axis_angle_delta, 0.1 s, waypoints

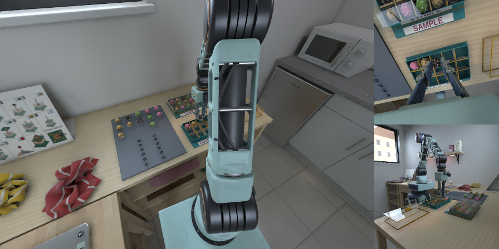R 485 -161 75, 0 -1 -100, 10 -100 1, 27. Base. Camera -7 107 626, 62 -23 -75, -35 -93 0

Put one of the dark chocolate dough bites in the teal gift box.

position: 0.0 0.0 -0.7; rotation: -0.81 -0.51 -0.30 0.6; gripper: 2.6
base: 0.0 0.0 0.0
